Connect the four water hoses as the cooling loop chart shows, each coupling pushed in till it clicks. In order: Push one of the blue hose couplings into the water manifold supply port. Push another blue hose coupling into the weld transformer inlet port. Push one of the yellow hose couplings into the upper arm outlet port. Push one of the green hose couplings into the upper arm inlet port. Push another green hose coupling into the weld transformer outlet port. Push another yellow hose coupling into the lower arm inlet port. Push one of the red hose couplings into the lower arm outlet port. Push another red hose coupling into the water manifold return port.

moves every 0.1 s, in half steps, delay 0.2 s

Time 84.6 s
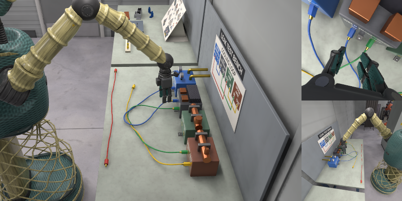C538 R522747582505600502532500405049e433609553

R444500560500462502500
R444502560502462502504
R444502562502462500500
R442504562500462500504
R442506562500462500500
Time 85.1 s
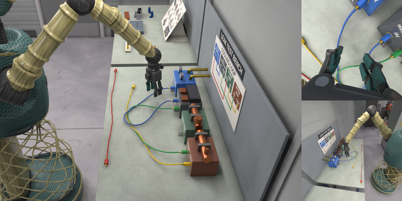C538 R506747597504600503564500423061e429605555

R442508564502462502500
R442510562502462502503
R442512562500462500505
R439518566500462500500
R437522565502462500500
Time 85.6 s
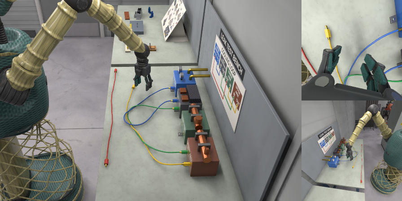C538 R490749614503600504587500451070e426604560

R447522557502468500500
R459520542502476500500
R476512525500486502500
hold
R500500500
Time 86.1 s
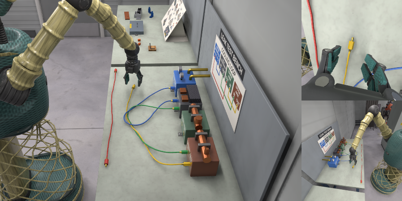C538 R476755628501600505598500478070e426606566

hold
hold
hold
R502512502500500500460
R503524507500498500500
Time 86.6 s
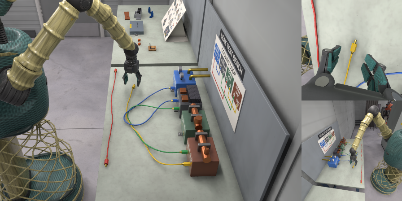C538 R476755629501600505598500479070e426606566

R503530509
R503530507500498498500
R503528505
R502526502
R500524500
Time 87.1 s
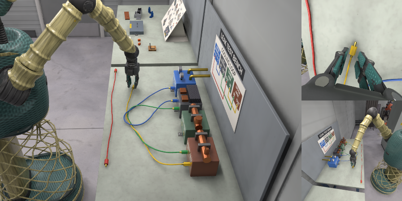C538 R476762630501600505598500480030e429611569

R500520500
R500510500
hold
hold
R500500500500500500470
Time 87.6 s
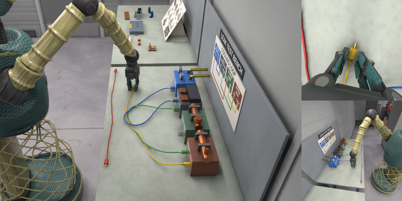C538 R477767630501600505598500480030e431613571

hold
hold
hold
hold
hold
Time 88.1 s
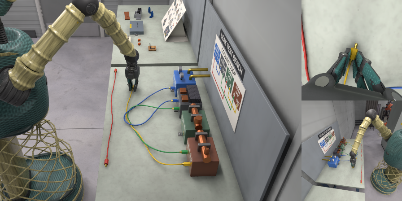C538 R477767630501600505598500480017e431613571

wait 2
R503476496500504500500
R506452489500508500500
R509430479500512500500
R513424468500518502500
R524436447500522502500
R533458430500526502500
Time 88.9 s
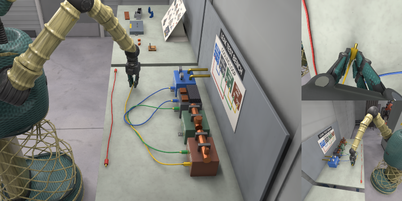C538 R479753626502600505596500471017e425605564

R537472419500528500500
R537478417500528500500
R537480417498528500500
R539480415498526500500
R539482415498526500500
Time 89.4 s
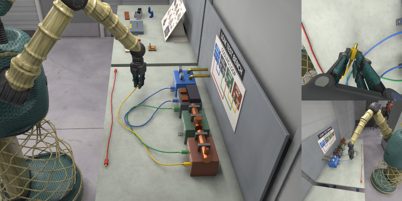C538 R489745605503600505585500448017e423600551

R537480415498528500500
R537480417500528500500
R537482417500528500500
R537490415498528500500
R535498414498528500500
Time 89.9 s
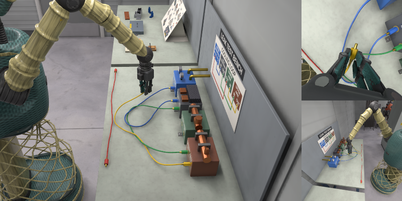C538 R500740582504600505569501428017e423597540

R533506414498526500500
R532512412498526500500
R532514412498528500500
R531514414498528500500
R531514414498528500500
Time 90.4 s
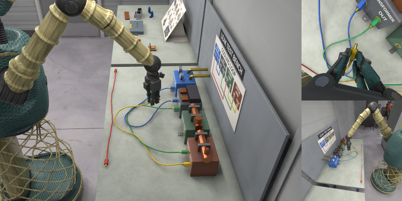C538 R510741558504600503548500412017e426599532

R532514412498528500500
R532514412500528500500
R531516414500526500500
R533518416498526498500
R535520418498526498500
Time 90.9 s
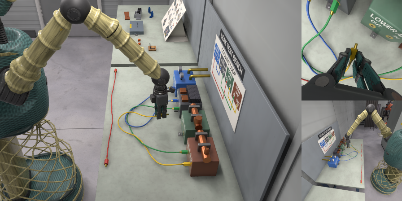C538 R519745535504600502523501403017e432604524

R540532437498522500500
R541546456498516500500
R536544475498508500500
R526532490500504498500
R512514498
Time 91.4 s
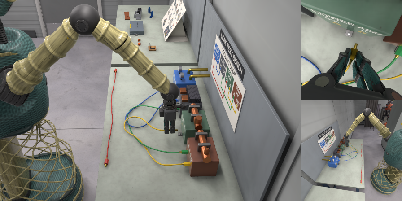C538 R530755519504600500506500400017e442614520

R502504500
hold
hold
hold
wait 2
R502498500
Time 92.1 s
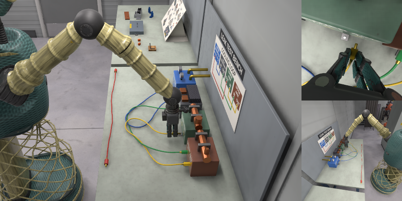C538 R532757519505600501505500400017e443616519

R506498501
R510498502
R512496502
R512496502
R510498502
R510500502
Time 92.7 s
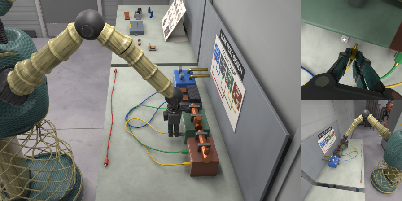C538 R534757519505600501505500400017e444617519

R510500502
R510500502
R510500502
R512498502
R514498500
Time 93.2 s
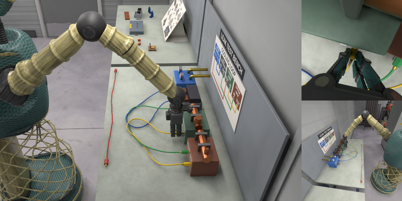C538 R537757519505600501505500400017e446619520

R518498501
R516498500
R520498501
R522500501
R522500501
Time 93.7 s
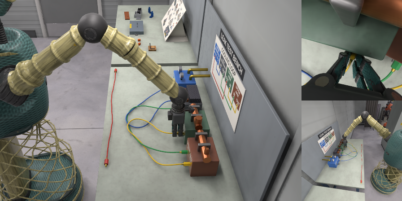C538 R538757520504600501505500400017e447621520

R502500500500500500500
R502500500500500498500
hold
hold
hold
